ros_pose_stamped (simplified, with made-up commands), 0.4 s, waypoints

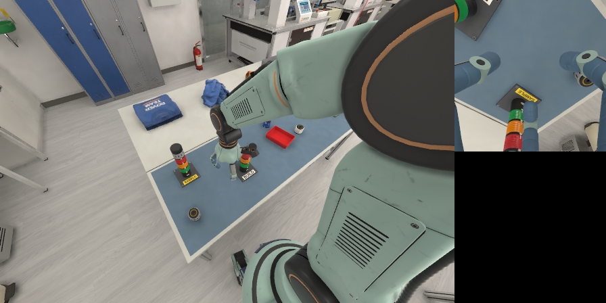R 348 91 218, -1 -1 -100, -50 87 -1, 68, tips 0 -42 146, 36 21 146, -36 21 146. Base. Camera 44 188 730, 59 -18 -79, -29 -96 0
pose: {position: {x: 0.3485, y: 0.0905, z: 0.2181}, orientation: {x: 0.258, y: -0.966, z: 0.005, w: 0.007}}
gripper: {position: 0.0678}
thumb: {thumb_x: 0.0000, thumb_y: -0.0420, thumb_z: 0.1464}
index: {index_x: 0.0363, index_y: 0.0205, index_z: 0.1464}
middle: {middle_x: -0.0362, middle_y: 0.0212, middle_z: 0.1465}
base: {forward: 0.0000, left: 0.0000, turn_left: 0.000}

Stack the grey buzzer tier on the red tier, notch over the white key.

pose: {position: {x: 0.3070, y: 0.1876, z: 0.1815}, orientation: {x: 0.609, y: -0.793, z: 0.001, w: 0.007}}
gripper: {position: 0.0684}
thumb: {thumb_x: 0.0000, thumb_y: -0.0424, thumb_z: 0.1464}
index: {index_x: 0.0366, index_y: 0.0206, index_z: 0.1464}
middle: {middle_x: -0.0365, middle_y: 0.0214, middle_z: 0.1465}
base: {forward: -0.0003, left: 0.0001, turn_left: 0.000}
